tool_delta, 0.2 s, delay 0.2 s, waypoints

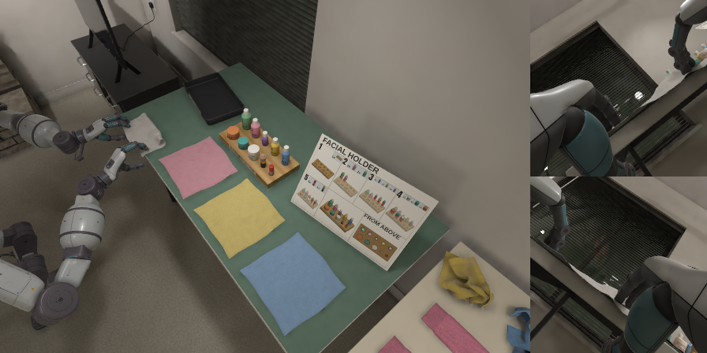R -564 1071 930, 62 52 59, 28 -84 46, 63, tips 21 15 153, 30 95 154, 6 101 154. L -684 1070 1093, 72 53 45, -52 84 -15, 62, tips 21 -15 153, 29 -95 154, 6 -101 154. Base. Camera 1054, -1 80 60, 100 1 0

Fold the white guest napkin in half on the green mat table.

R500494512503500501501t500500500i499502502m500499500 L500507511498500500502t500500500i501496502m500501500 B500500500
